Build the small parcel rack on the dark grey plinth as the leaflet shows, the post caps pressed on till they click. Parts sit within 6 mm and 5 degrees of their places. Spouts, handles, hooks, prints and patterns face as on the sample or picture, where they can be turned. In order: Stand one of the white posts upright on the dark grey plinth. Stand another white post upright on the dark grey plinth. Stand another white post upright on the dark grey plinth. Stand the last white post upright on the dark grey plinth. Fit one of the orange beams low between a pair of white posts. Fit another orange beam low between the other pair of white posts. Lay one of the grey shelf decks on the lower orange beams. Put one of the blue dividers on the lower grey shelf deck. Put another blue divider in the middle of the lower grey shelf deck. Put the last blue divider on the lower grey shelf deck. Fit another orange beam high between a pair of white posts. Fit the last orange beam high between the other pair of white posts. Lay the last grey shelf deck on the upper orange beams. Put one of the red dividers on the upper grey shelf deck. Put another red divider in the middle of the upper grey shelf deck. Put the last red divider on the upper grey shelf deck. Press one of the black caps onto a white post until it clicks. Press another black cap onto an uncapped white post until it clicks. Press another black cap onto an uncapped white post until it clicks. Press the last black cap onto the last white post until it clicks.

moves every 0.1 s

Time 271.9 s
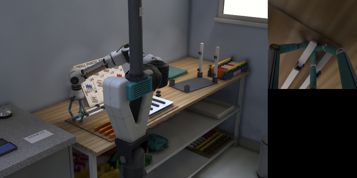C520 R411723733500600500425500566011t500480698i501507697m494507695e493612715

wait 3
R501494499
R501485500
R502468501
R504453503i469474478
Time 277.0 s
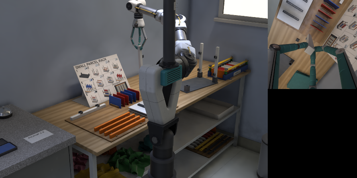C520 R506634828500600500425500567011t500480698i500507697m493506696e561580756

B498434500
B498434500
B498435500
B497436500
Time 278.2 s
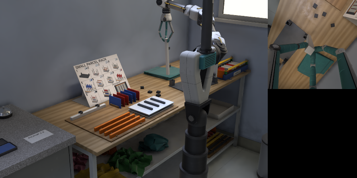C520 R554634882500600500425500567011t500480698i500507697m493506696e610580810

B499473500
B499480500
B499487500
B500493500
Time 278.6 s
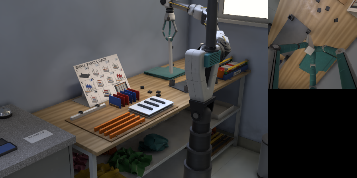C520 R562634891500600500425500567011t500480698i500507697m493506696e617580817

hold
hold
hold
hold
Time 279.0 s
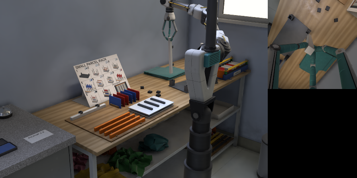C520 R561633890500600500425500567011t500480698i500507697m493506696e617580818

hold
R505499500499501501500
R508499500498502502500
R515501501496505505500
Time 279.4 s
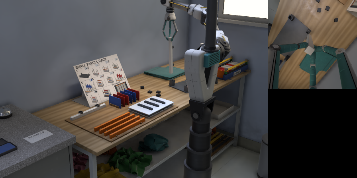C520 R562634891499600499426500567011t500480698i500507697m493506696e617580818

R520505501494507507500
R521513502494507507500
R518520501495506505500
R510522500497504503500
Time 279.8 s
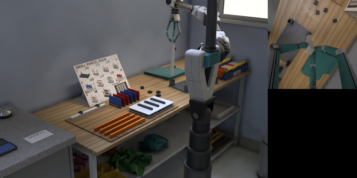C520 R568638892492599493431500573011t500480698i500507697m493506696e622584819

R504518498
R501510497
hold
hold
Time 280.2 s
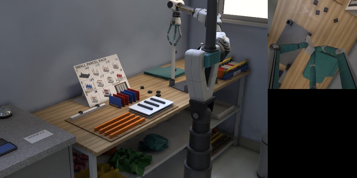C520 R569643892490599492433500574011t500480698i500507697m493506696e625586819

hold
hold
R498498496
R497498495500499500500
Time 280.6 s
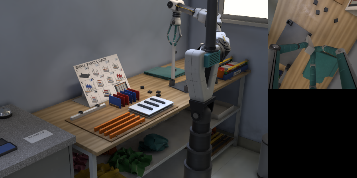C520 R569643892490599492433500574011t500480698i500507697m493506696e625586819

R495499494
R495499494500498500500
R497501495
R499503496
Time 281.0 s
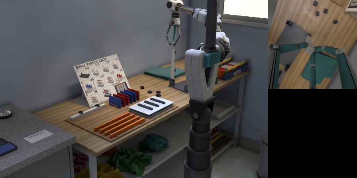C520 R567644891491599491431500573011t500480698i500507697m493506696e624587819

R500505497
R500505498
R500505498
R501505498
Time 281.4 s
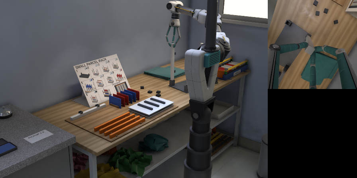C520 R567646891490599491431500573011t500480698i500507697m493506696e625588820

R502505498
R503505498500500501500
R503505498e499502501
R503505499e497501501
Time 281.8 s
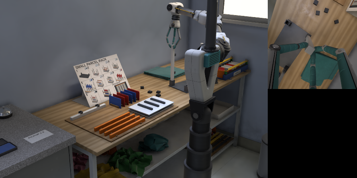C520 R568648891490599491431499573011t500480698i500507697m493506696e626589820

R502504499500500501500
R502505499
R501505498
R501505498
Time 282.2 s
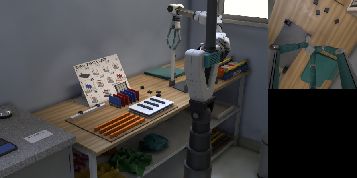C520 R568650891489599491431499573011t500480698i500507697m493506696e627589820

R500505498
R500505497
R501505497
R501505497
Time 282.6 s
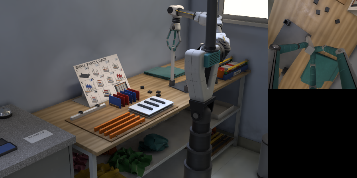C520 R568653891489599491431499573011t500480698i500507697m493506696e627590820

R501505498
R500505498
R500505498
R500504497
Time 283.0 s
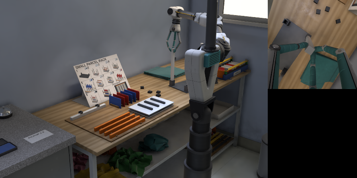C520 R568656891489599491431499573011t500480698i500507697m493506696e628591820

R501503497
R501502498
hold
R500499498
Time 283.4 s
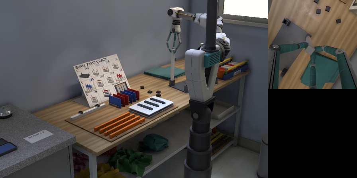C520 R568657891489599491431499573011t500480698i500507697m493506696e628592820

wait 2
Rt500516495i484487491m516490493
Rt500501500i500500501m500500501
Rt500499500i501500500m499500500
Rt500499500i501500500m499500500
R500500498t500499500i501500499m499500499
Rt500498499i502501499m498501499
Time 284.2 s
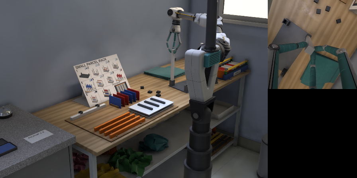C520 R568657891489599491431499573016t500477698i502508698m491508697e628592820

Rt500490500i514505500m489505501
Rt500488501i524508501m487506502
Rt500493502i518505502m489505503
Rt500500501
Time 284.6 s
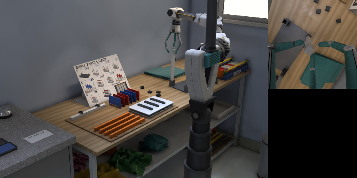C520 R568657891489599491431499573046t500465699i523515699m478513698e628592820

Rt500504500m497501501
Rt500504500i501499500
Rt500503500
Rt500502500
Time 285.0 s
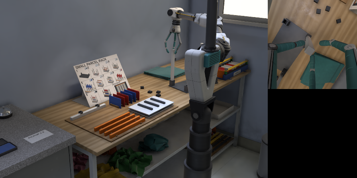C520 R568657891489599491431499573045t500470699i525514699m475514699e628592820

hold
hold
hold
hold
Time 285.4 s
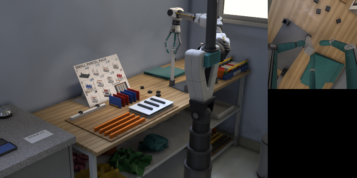C520 R568657891489599491431499573045t500471699i525514699m475514699e628592820

R500498496
hold
hold
hold
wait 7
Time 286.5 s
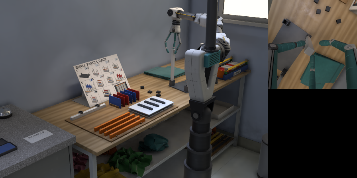C520 R568657891489599491431499573045t500471699i525514699m475514699e628592820

R500492498
R500485498
R500473498
R501465497
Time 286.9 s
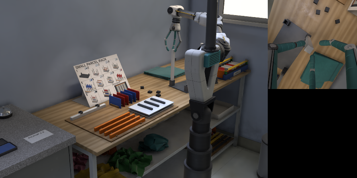C520 R568652891489599491431499573045t500471699i525514699m475514699e627591820

R501465497e487487498
R501472497e488488498
R500483497
hold
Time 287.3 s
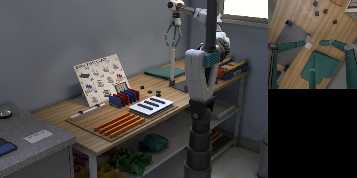C520 R568644891489599491431499573045t500471699i525514699m475514699e625586819

hold
R501498498
hold
hold
B500503500
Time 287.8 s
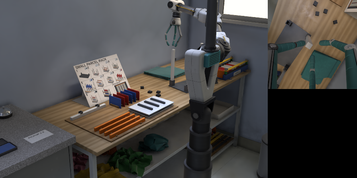C520 R568643891489599491431499573045t500471699i525514699m475514699e625586819

B500509500
B501518500
R498497495500500500500 B502527500
B502537500
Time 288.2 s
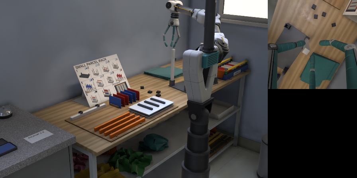C520 R563644886489599491431499573045t500471699i525514699m475514699e621586814

R496496493 B502545501
B502551501
B502557500
R501499497 B503562500
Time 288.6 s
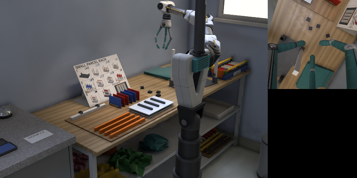C520 R546643867489599491431499573045t500471699i525514699m475514699e606586798

B503565501
B503567501
B503569501
B504570501
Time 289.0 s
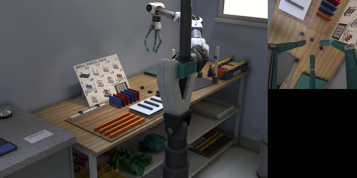C520 R526643845489599491431499572045t500471699i525514699m475514699e586586777

B504569501
B503567500
B503563500
B503557501
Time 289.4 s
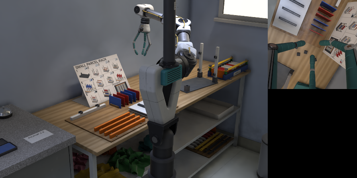C520 R506643824489599491431499572045t500471699i525514699m475514699e566586755

B502551501
B502544501
B502536500
B501528500
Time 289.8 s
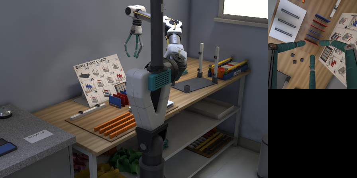C520 R494643811489599491431499572045t500471699i525514699m475514699e552586741

B500519500
B501510500
hold
hold
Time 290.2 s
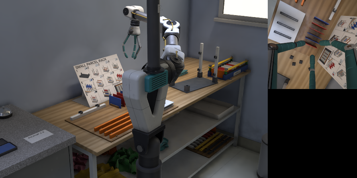C520 R492644808489599491431499572045t500471699i525514699m475514699e549587737

hold
hold
hold
hold
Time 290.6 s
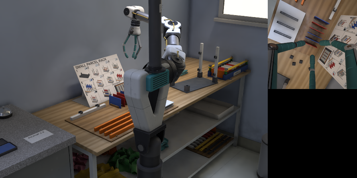C520 R492644809489599491431499572045t500471699i525514699m475514699e549586737

hold
R500498497
hold
hold
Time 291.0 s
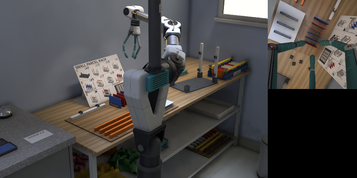C520 R492643808489599491431499572045t500471699i525514699m475514699e549586737

hold
R500499497
R495502494
R489506489
R477514480501499499500
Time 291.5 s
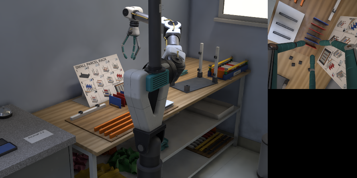C520 R490645807489599491431499572045t500471699i525514699m475514699e549587737

R467520472
R457526465502499498500e497506502
R452529462e492505502
R450532461502499499500e487505503
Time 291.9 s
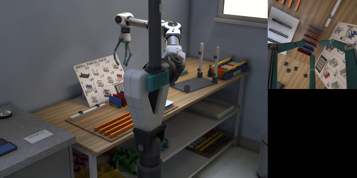C520 R476654796492599493430499571045t500471699i525514699m475514699e549588738

R450533460501499499500e482506503
R450533460501498499500e478506503
R450533460501499499500e473505503
R450533461501499499500
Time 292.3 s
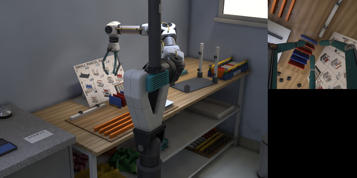C520 R459666784494600494429500570045t500471699i525514699m475514699e543589738

R450533461502499499500
R450533461502498499500
R450534461e461507499
R450534461501499499500
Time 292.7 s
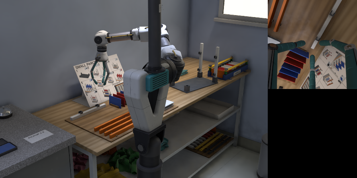C520 R442678771495600496428500569045t500471699i525514699m475514699e531591739

R451535461502499499500
R451535461502499499500
R451535462502499499500
R452536462501499499500e451517489
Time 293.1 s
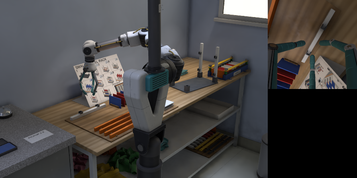C520 R425690759498600498427500568045t500471699i525514699m475514699e516595737

R452537463502499499500e448517486
R453538463502499499500e449519483
R453539464502498499500e449524480
R458541466e452527479
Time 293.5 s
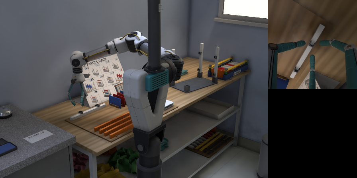C520 R409704747500600499426500567045t500471699i525514699m475514699e498601731

R464541471
R477535481501500500500
R489527489
R497515496
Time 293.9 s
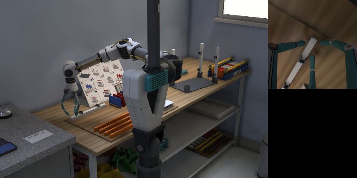C520 R401715741500600500426500567045t500471699i525514699m475514699e487609725

hold
hold
hold
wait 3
R500499500
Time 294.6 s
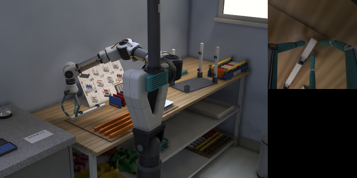C520 R401717741500600500426500567045t500471699i525514699m475514699e486610725

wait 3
R501498498
hold
hold
R501500499
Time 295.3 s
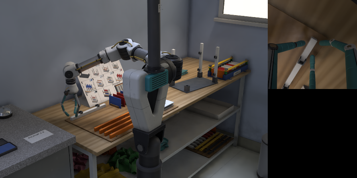C520 R401717741500600500426500567045t500471699i525514699m475514699e486610725

R501502498
R501504498
R501505498
R500506499
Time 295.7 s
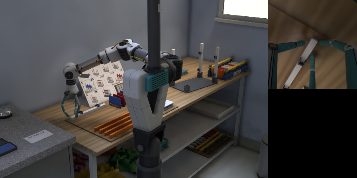C520 R401718741500600500426500567045t500471699i525514699m475514699e486611725

R500506499
R500506499
R500506498
R501506498
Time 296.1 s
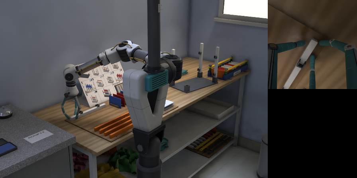C520 R401721741500600500426500567045t500471699i525514699m475514699e486613725

R501506498
R501505499
R500504499
R500502499
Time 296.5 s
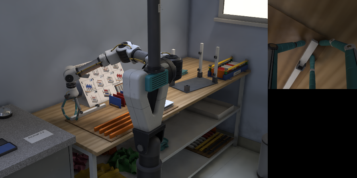C520 R401722741500600500426500567044t500471699i525514699m475514699e486614725

R500499498
hold
Ri500501501
hold
hold
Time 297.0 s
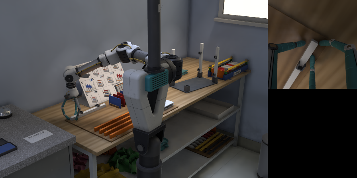C520 R401722741500600500426500567044t500471699i524514699m475514699e486614725

R501499499
Rt500504500i496498500m504498500
hold
R500499499t500504500i495497500m504498500
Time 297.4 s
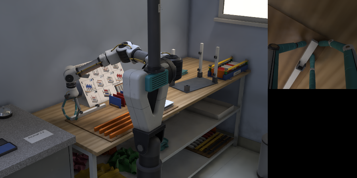C520 R401722741500600500426500567037t500475699i522513700m478512699e486614725

Rt500504500i496497500m504498500
Rt500504500i496497500m504498500
Rt500504500i495497500m504498500
Rt500504500i495498500m504498500
